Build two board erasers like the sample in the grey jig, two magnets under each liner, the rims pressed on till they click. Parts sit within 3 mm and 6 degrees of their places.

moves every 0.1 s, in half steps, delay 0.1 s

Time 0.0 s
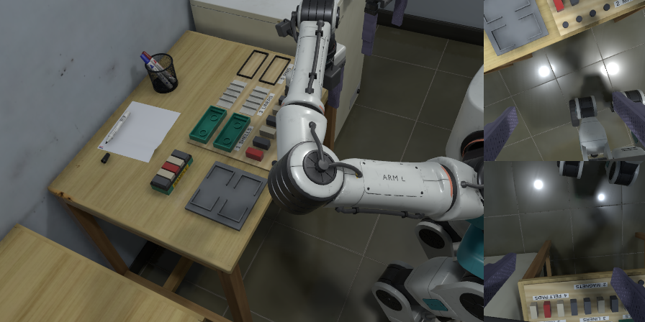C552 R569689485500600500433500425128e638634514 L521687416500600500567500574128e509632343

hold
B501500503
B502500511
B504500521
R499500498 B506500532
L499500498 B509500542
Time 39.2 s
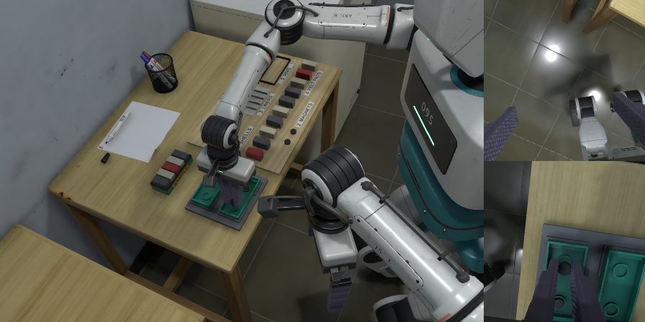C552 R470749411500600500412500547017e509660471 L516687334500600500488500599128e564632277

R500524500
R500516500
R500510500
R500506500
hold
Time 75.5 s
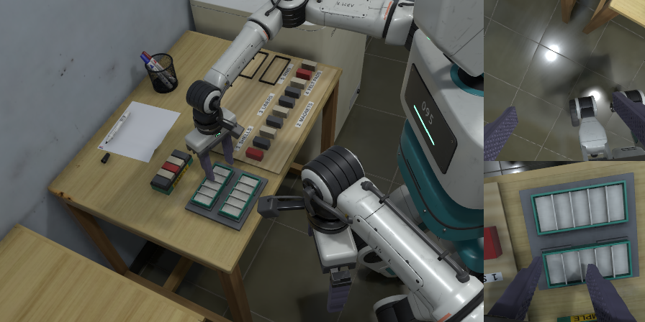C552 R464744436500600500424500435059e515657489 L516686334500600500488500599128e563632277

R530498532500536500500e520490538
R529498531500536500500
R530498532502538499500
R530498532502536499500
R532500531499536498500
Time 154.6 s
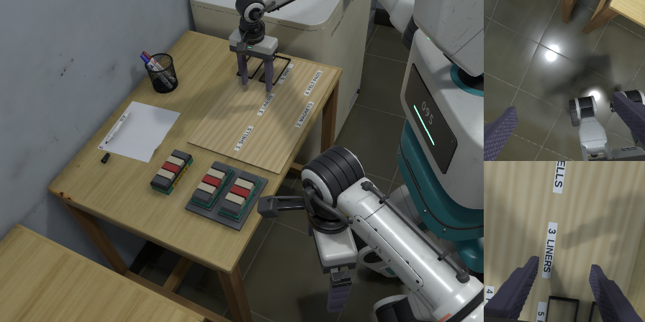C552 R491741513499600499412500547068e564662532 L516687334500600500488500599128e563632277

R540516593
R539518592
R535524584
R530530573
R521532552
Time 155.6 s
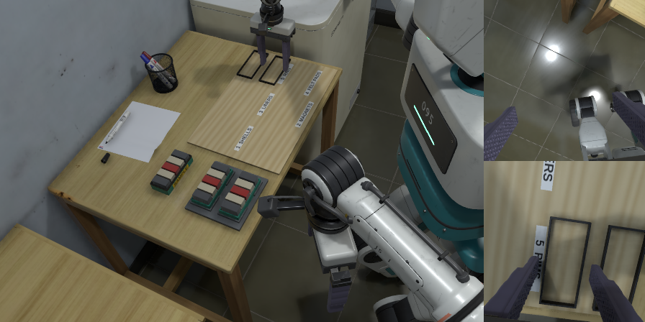C552 R503752541499600500412500547068e576666535 L516687334500600500488500599128e563632277

R500522500
R500520500
R499514498
hold
R500502500
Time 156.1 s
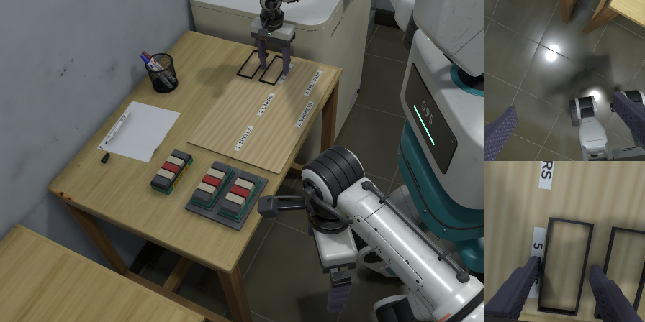C552 R503756541500600500412500547068e575666534 L516687334500600500488500599128e563632277

R500500500500500500480
hold
hold
hold
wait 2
R500496500
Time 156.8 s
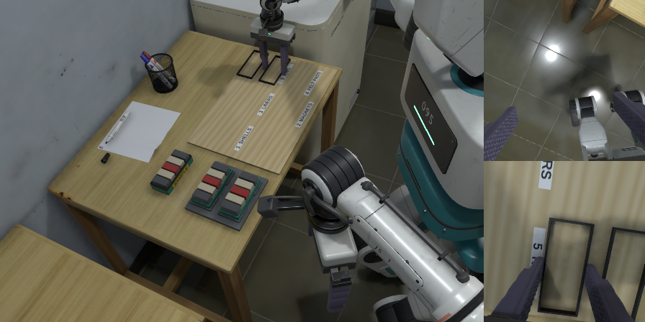C552 R503756541500600500412500547055e575666534 L516687334500600500488500599128e563632277

R500482500
R499466496
R493456472
R487452444
R481460421
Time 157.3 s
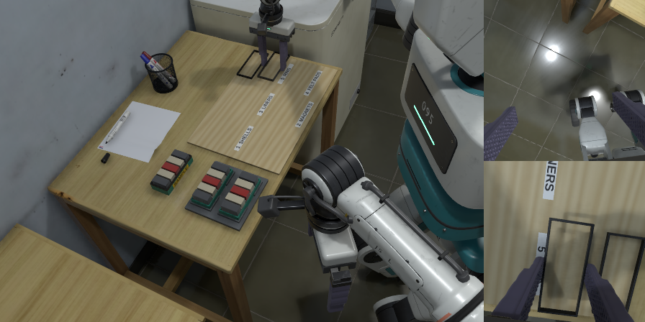C552 R502747535499600500412499547055e576665535 L516687334500600500488500599128e563632277

R478472408
R478480400
R477484399
R477488399e447484488 Le500500500
R477490399
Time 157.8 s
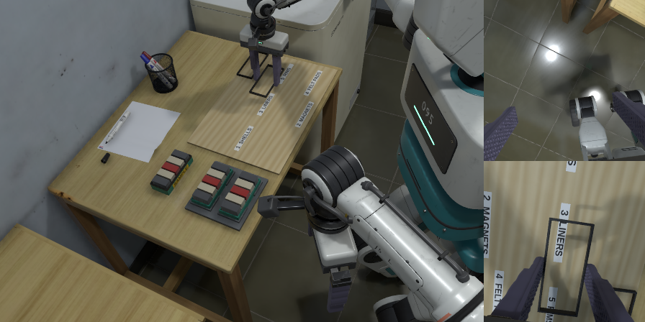C552 R496741510500600500412499547055e568664533 L516687334500600500488500599128e563632277

R475490400
R478496398
R477496399
R477496399e428478460
R475496397
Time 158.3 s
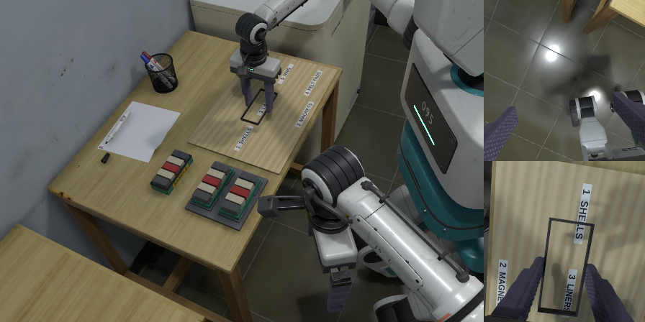C552 R489739482500600500412500547055e551659527 L516687334500600500488500599128e563632277

R477496399
R477500399
R477502399
R477502399
R477504399
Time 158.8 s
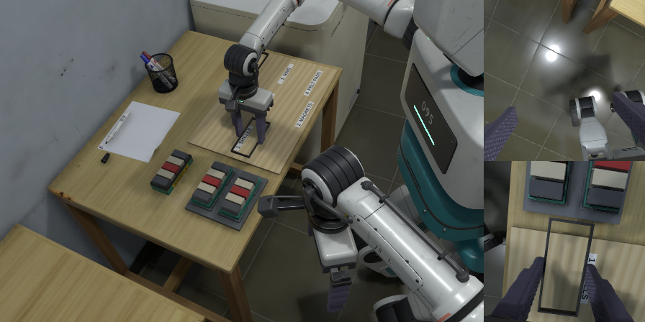C552 R482739453500600500412500547055e531655512 L516687334500600500488500599128e563632277

R475504400e445496424
R476508402e449494415
R477510406e457502419
R480512416
R486516437
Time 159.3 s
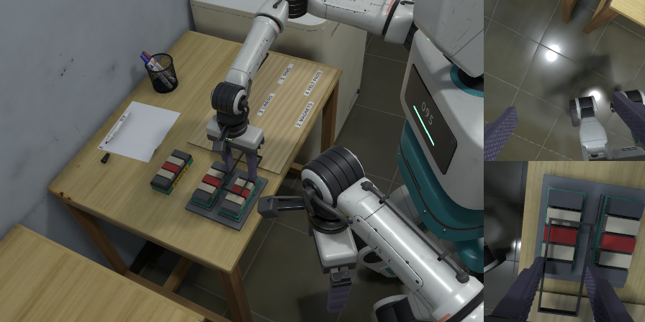C552 R475742424500600500412500547055e514655485 L516687334500600500488500599128e563632277

R491518459
R495512481
R498504494
hold
hold
R500502500
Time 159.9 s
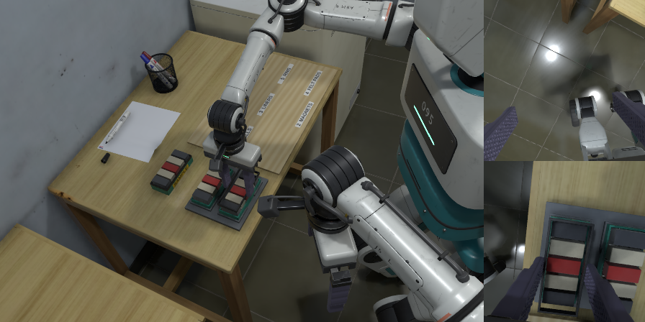C552 R474744418500600500412500547055e512657480 L516687334500600500488500599128e563632277

R500504500
R500508500
R500512500
R500518500
R500522500
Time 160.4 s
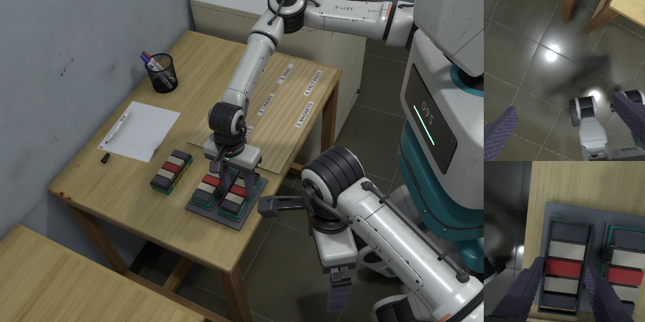C552 R474746418500600500412500547055e512658480 L516687334500600500488500599128e563632277

R500518500
R500510500
R500504500
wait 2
R500512500
R500522500
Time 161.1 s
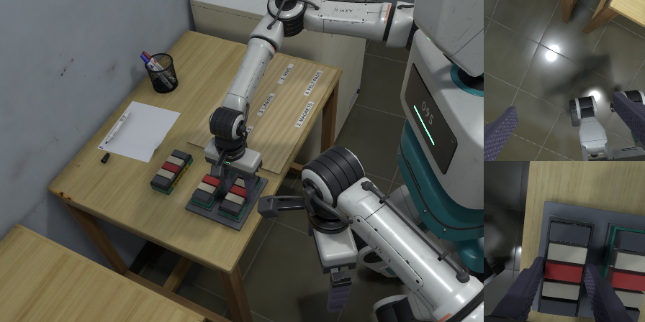C552 R474750418499600500412500547055e511660480 L516687334500600500488500599128e563632277

R500532500
R500542500
R500542500
R500538500
R501526502
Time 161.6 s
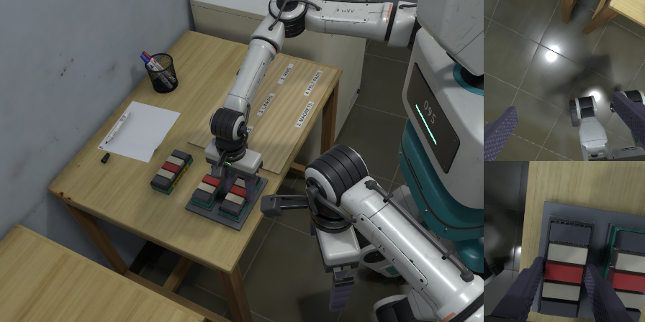C552 R474750418499600500412499547055e511661479 L517686334500600500488500599128e563632277

R501510502
R500500500
R500492500
R500490500
R500492500
